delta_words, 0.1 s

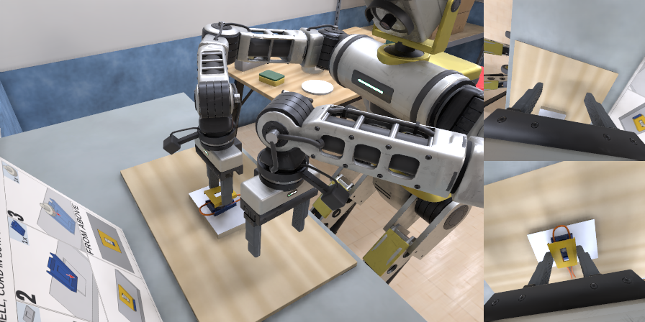R -48 488 555, 0 100 0, -51 1 86, 46. L 54 436 388, 0 100 0, -82 0 -58, 80. Base. Camera 555, 0 60 80, 100 1 0

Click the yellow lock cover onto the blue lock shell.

R right 1 down 16 tipaway 0 close 10 L right 0 B500500500
